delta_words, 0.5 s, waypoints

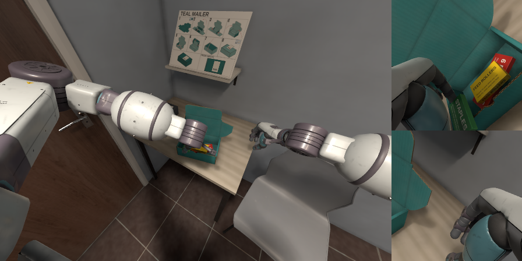R 288 484 419, -13 97 18, 7 -18 98, 26, tips 21 35 153, 30 81 155, 6 81 154. L -42 523 442, -39 91 12, -29 1 -96, 41, tips 21 -16 153, 22 -99 155, 9 -56 78. Base. Head 18 44. Camera 1426, 0 69 72, 100 0 0

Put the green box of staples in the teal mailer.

R close 1t500500500i500500500m500501500 L right 54 down 13 away 38 tipaway 0 close 15t501488499i501512499m500500500 B500500500
